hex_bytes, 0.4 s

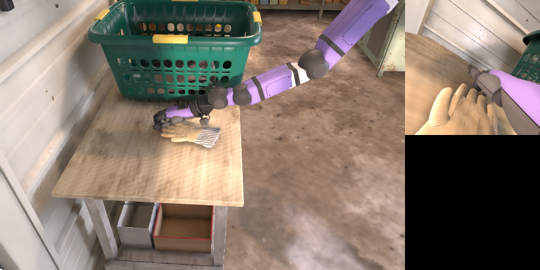R -131 707 896, -38 92 -7, -91 -37 18, 0, tips 64 96 80, 23 89 110, 5 92 116, -14 87 111, -33 76 96. Base. Camera 1283, 0 62 78, 100 0 0

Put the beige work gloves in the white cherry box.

8DA5DD73C8238726C6FFF800800800800800800800800800800800800800800800800800800
